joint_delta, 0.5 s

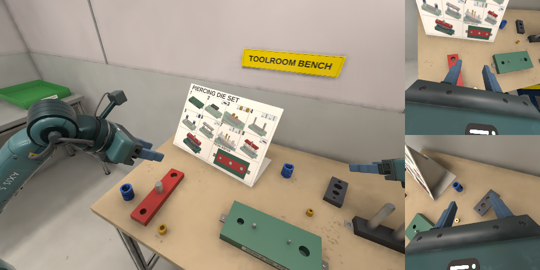R joints 32 62 -22 98 -103 57 -5, 567 -350 1031, 66 36 -66, 41 -91 -9, 74. L joints 23 54 -4 135 -111 83 12, 428 219 1097, 59 -43 -69, -58 -81 1, 47. Torso joints 442. Base. Camera 115 19 1388, 80 18 -57, 22 -98 0

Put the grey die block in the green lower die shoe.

R695314334310224734863500 L486437283514292634685500 B500500500
